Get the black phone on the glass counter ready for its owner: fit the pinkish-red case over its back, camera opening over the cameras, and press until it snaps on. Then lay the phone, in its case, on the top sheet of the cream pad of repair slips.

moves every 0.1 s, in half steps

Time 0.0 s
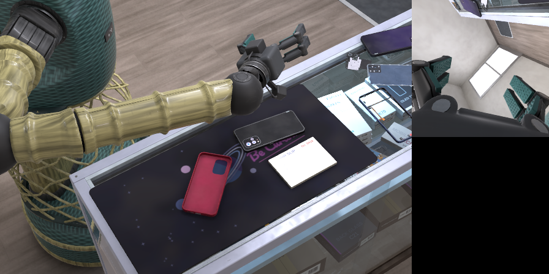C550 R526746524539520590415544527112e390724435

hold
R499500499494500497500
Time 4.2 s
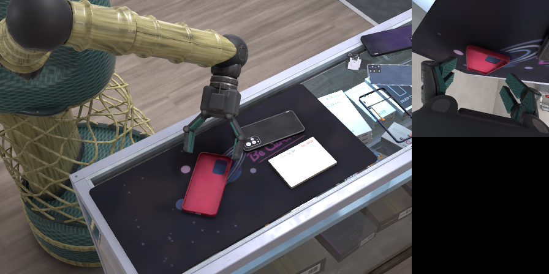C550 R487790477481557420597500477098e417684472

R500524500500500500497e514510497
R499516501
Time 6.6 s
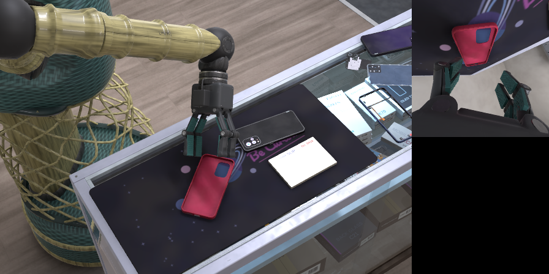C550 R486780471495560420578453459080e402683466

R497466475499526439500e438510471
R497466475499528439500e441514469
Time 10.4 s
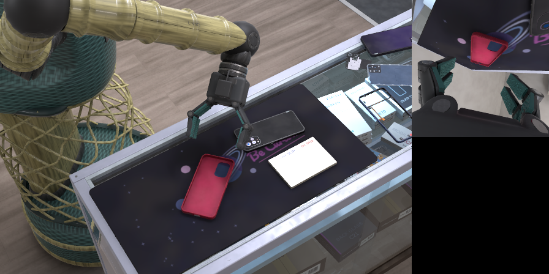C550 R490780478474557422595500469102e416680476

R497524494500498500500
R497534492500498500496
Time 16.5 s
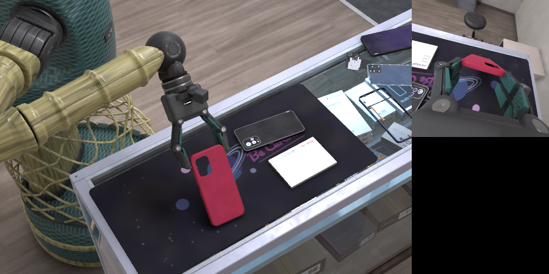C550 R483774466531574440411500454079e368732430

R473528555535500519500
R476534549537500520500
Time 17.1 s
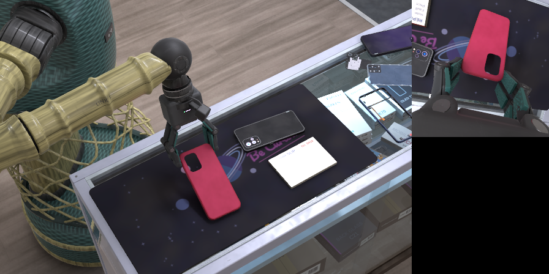C550 R477786478514595472412500453079e368735429

R494548514535502519500
R496544510531500517500
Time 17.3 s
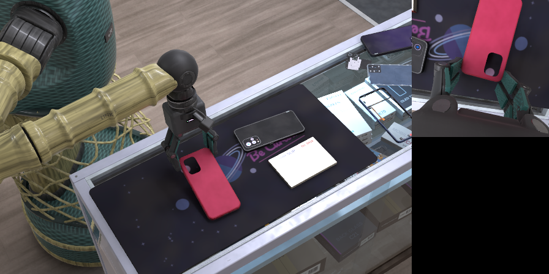C550 R476792480506599488411500454079e368739428

R497536506525500514500
R499524504518500510500
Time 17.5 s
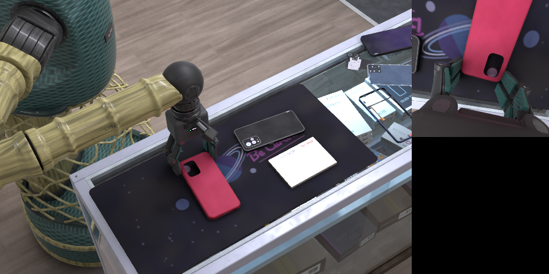C550 R476796480502600496412500453079e368741427

R500516503511502506500
R499508501506500503500
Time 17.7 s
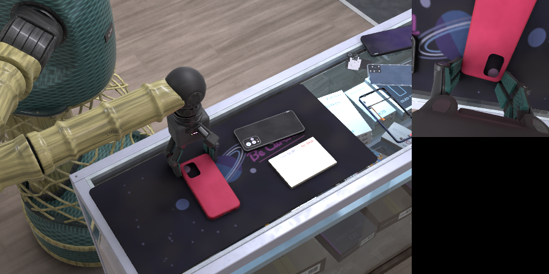C550 R476797480501600499411500454079e368742427

R499502501504500501517
R499502501501500501500
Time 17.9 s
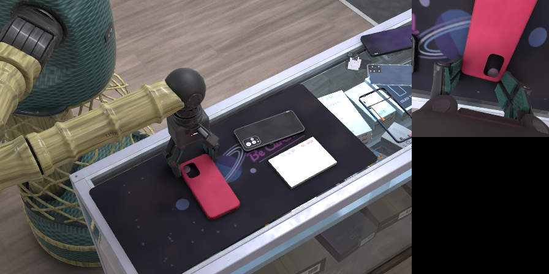C550 R475797480500600500411500454086e368742427

hold
R501498501
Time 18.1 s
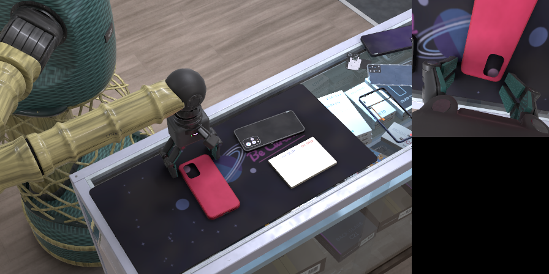C550 R475798480500600500411500454096e368742427

hold
hold
hold
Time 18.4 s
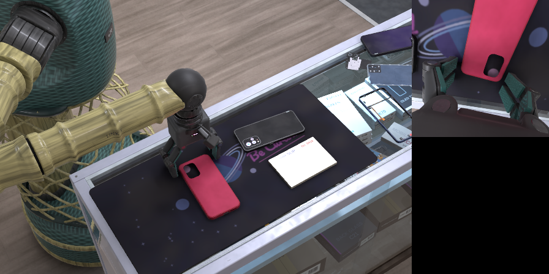C550 R476798480500600500411500454096e368742427

hold
hold
R501498501
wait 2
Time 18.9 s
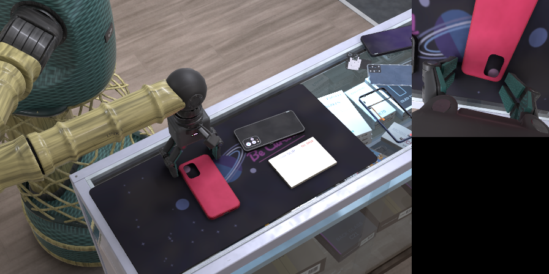C550 R476797480500600500411500454096e368742427

hold
R503498494496500499500
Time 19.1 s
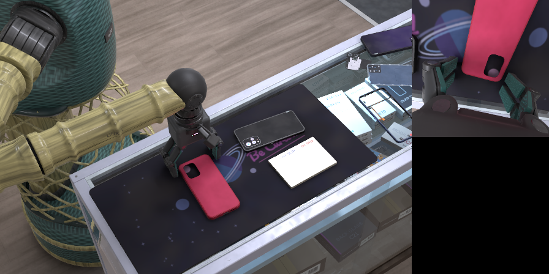C550 R476797480500600500411500454096e368742427

R509494486490500496500
R516492473486500491500
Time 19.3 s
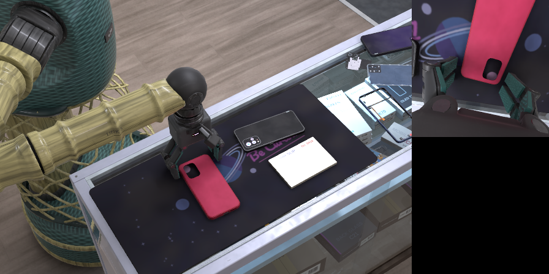C550 R477797478502600495411500454096e368741427

R523490461479500487500
R527492448472500486500
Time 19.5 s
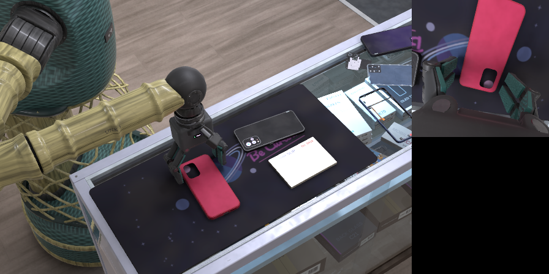C550 R480796473508599486411500454096e368741427

R531492444468500484500e501500499
R531494446470498484500
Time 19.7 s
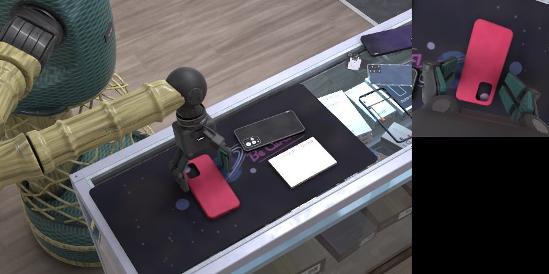C550 R483795466513596475412500453096e368741427

R524496453473498487500
R517498466479500490500
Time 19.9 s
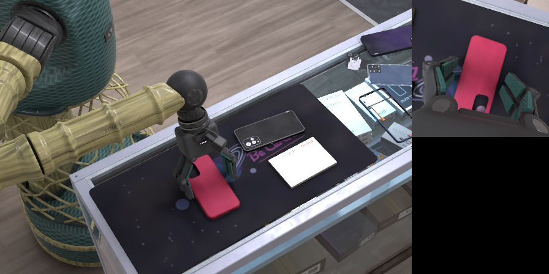C550 R486795461517593467412500453096e368741427

R511498480486500491500
hold
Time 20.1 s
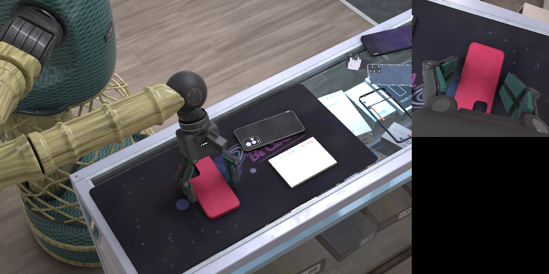C550 R487795460520591463412500453096e368741427

R500500500
hold
R501500501500500500460
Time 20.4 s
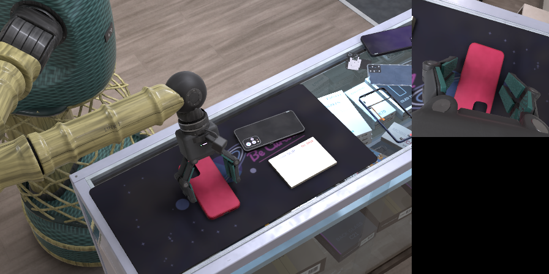C550 R487795460520591463412500453096e368741427

R500500500500500500460
R499500501500500500460
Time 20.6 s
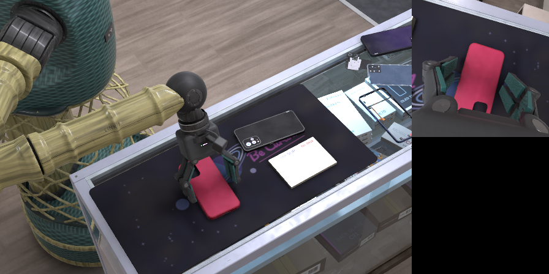C550 R487795459520591463412500453096e368741427

hold
hold
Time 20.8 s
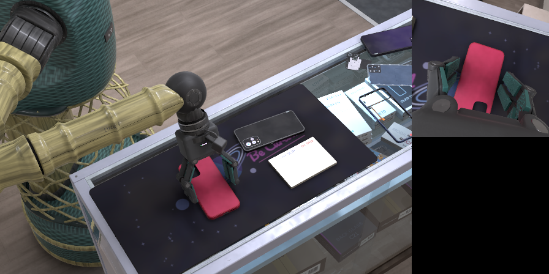C550 R487795460520591463412500453080e368741427

R501498501500500500460
R500500500499500501490
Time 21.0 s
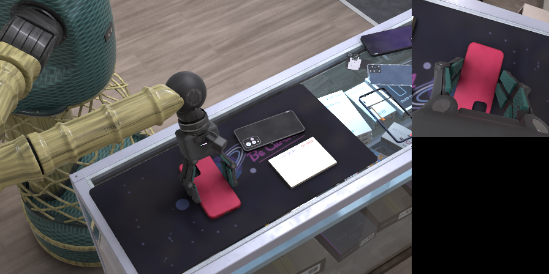C550 R487795459520591463412500453078e368741427

R500500500499500501490
R499500501500500500490
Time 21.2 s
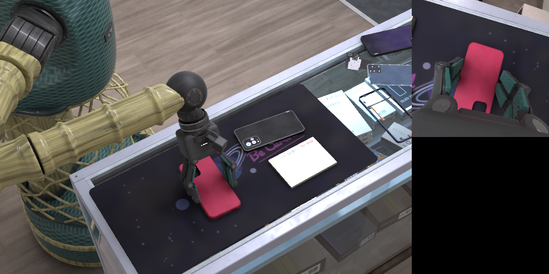C550 R487795459520591463412500453078e368741427

hold
hold
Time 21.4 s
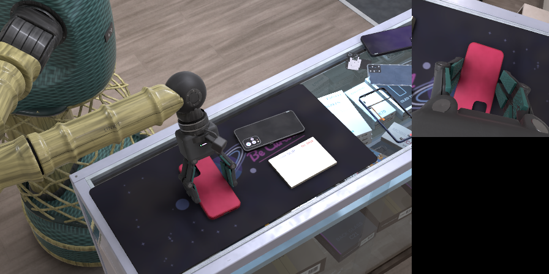C550 R487795459520591463412500453078e368741427

hold
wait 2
R501492501
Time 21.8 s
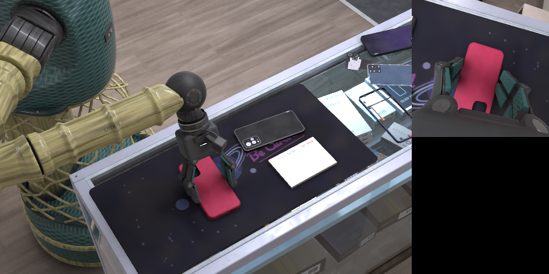C550 R487795459520591463412500453078e368741427

R503486503
R510476510500492500500
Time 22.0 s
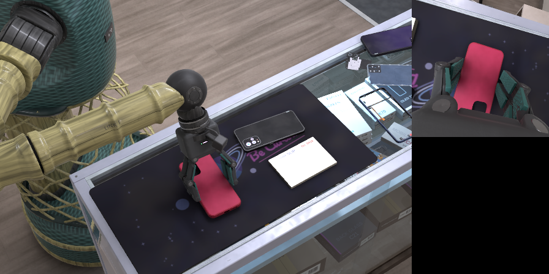C550 R487793460520591463412500452078e368740427

R517468520500482500500
R530466533501468499500
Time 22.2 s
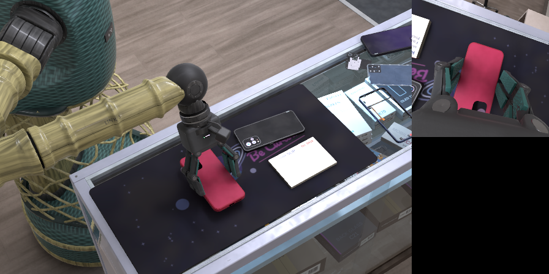C550 R490789462523591465417500445078e369738428

R542468543504456499500
R549474553504446499500
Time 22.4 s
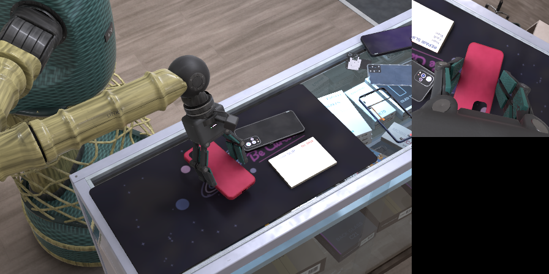C550 R495786467529591471428501430078e371736429

R555480558504440499500e524488504
R556484562506436497500
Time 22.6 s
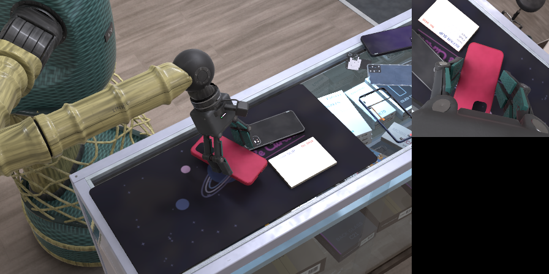C550 R501784474535592480447502415078e374733430

R556490562507436496500
R555496561506436494500
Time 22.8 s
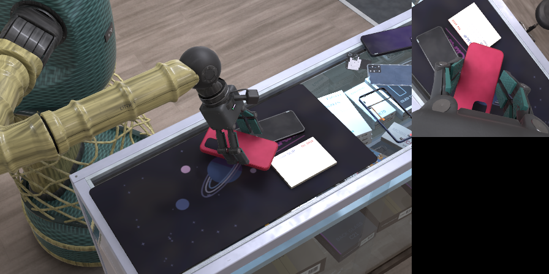C550 R507783481540591491469504405078e377732430

R553502562506436494500
R553508562506438494500e545502506
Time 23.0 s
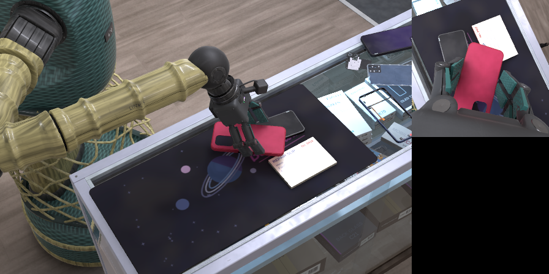C550 R513784488542591502492505400078e381731431

R553510562506438494500e547504504
R546512555504444496500e548504506
